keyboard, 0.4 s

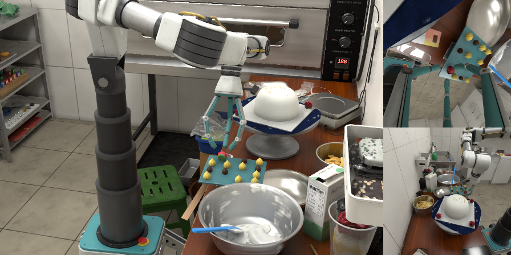R 89 720 1288, -10 92 -38, -24 -39 -89, 42, tips 0 -27 200, 24 14 200, -24 14 200. Base. Camera 1628, 0 46 89, 100 1 0

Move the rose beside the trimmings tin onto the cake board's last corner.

> a1 f16 s7 x1
